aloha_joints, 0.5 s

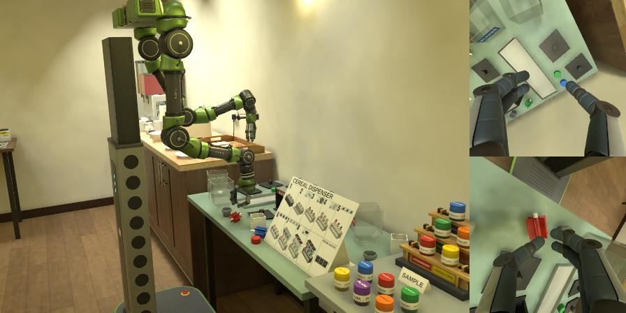R joints -1 -10 85 -10 -70 -118, 349 -174 834, -26 42 -87, -45 74 49, 9, tips 0 -13 145, 12 12 146, -12 12 147. L joints -12 18 91 -34 -87 -124, 607 176 1070, 0 0 -100, 66 75 0, 57, tips 0 38 146, 12 -37 147, -12 -37 147. Torso joints 824. Base. Camera -429 -1952 1494, 39 89 -22, 91 -41 -4
[-0.201, 0.312, 1.584, -0.592, -1.510, -2.172, 0.45, 0.000, 0.038, 0.146, 0.012, -0.037, 0.147, -0.012, -0.037, 0.147, -0.016, -0.174, 1.480, -0.166, -1.215, -2.053, 0.07, 0.000, -0.013, 0.145, 0.012, 0.012, 0.146, -0.012, 0.012, 0.147, 0.824, 0.000, 0.000, 0.000]

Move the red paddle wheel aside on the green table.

[-0.201, 0.312, 1.584, -0.592, -1.510, -2.172, 0.46, 0.000, 0.037, 0.146, 0.012, -0.037, 0.147, -0.012, -0.037, 0.147, -0.017, -0.120, 1.293, -0.175, -1.083, -2.036, 0.07, 0.000, -0.013, 0.146, 0.012, 0.013, 0.146, -0.012, 0.013, 0.146, 0.824, 0.000, 0.000, 0.000]
